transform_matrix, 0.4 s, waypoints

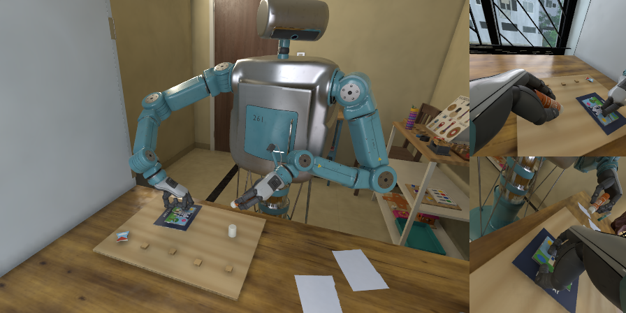R 403 -207 770, -3 -3 -100, -37 93 -1, 14, tips 17 26 107, 17 66 108, 6 43 68. L 360 26 877, 18 -72 -67, -97 -24 0, 16, tips 15 -30 124, 24 -61 125, 6 -61 125. Base. Camera 925 339 1299, -79 -48 -39, -53 85 3
right matrix: -0.927 -0.373 -0.029 0.403 -0.373 0.928 -0.026 -0.207 0.037 -0.013 -0.999 0.770; gripper: 0.014; thumb: 0.017 0.026 0.107; index: 0.017 0.066 0.108; middle: 0.006 0.043 0.068
left matrix: 0.163 -0.971 0.176 0.360 -0.650 -0.240 -0.721 0.026 0.742 0.003 -0.670 0.877; gripper: 0.016; thumb: 0.015 -0.030 0.124; index: 0.024 -0.061 0.125; middle: 0.006 -0.061 0.125
base: 0.000 0.000 0.000

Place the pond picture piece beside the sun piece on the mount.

right matrix: -0.927 -0.374 -0.029 0.403 -0.373 0.927 -0.027 -0.207 0.037 -0.014 -0.999 0.770; gripper: 0.019; thumb: 0.017 0.023 0.107; index: 0.017 0.069 0.108; middle: 0.006 0.043 0.069
left gripper: 0.001; thumb: 0.018 -0.053 0.116; index: 0.021 -0.049 0.121; middle: 0.006 -0.051 0.121
